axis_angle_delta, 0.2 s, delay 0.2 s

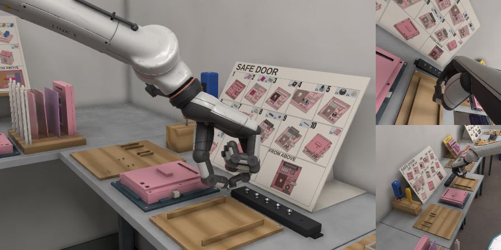R 201 -612 55, -21 -7 -97, 28 -96 1, 0, tips 24 55 155, 26 77 157, 9 62 100, -14 58 89, -31 56 80. Base. Camera -509 -517 362, 97 -2 -25, -2 -100 1

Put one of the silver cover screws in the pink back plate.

position: 3.7 11.1 -0.3; rotation: 0.06 -0.03 1.00 11.1; thumb: 0.0 0.1 -0.1; index: 0.0 -0.1 -0.1; middle: 0.0 0.0 0.0; ring: 0.0 0.1 0.0; little: 0.1 0.0 0.1
base: 0.0 0.0 0.0
